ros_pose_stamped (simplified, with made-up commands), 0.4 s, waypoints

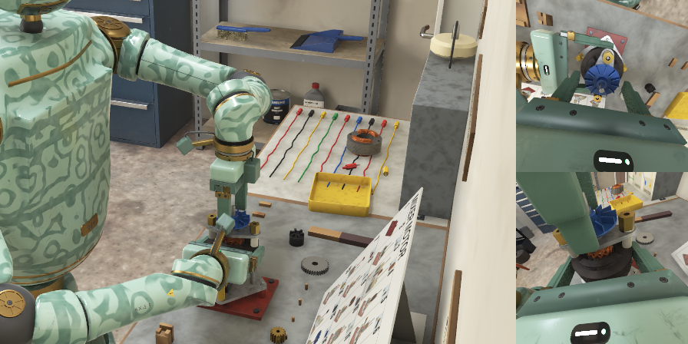R 449 9 107, -4 96 -29, 100 4 -1, 94. L 448 10 177, 0 -1 -100, -2 100 -1, 76. Base. Camera 818 -995 823, -27 84 -46, 95 32 2
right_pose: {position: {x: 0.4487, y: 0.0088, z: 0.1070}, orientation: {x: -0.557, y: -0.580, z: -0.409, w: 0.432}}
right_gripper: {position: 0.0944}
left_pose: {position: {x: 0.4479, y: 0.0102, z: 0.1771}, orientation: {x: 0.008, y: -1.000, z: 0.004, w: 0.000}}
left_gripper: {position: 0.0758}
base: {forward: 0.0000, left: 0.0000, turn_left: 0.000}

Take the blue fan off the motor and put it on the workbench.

right_pose: {position: {x: 0.4485, y: 0.0079, z: 0.1027}, orientation: {x: -0.559, y: -0.580, z: -0.407, w: 0.430}}
right_gripper: {position: 0.0740}
left_pose: {position: {x: 0.4491, y: 0.0109, z: 0.1830}, orientation: {x: 0.008, y: -1.000, z: 0.004, w: 0.000}}
left_gripper: {position: 0.0438}
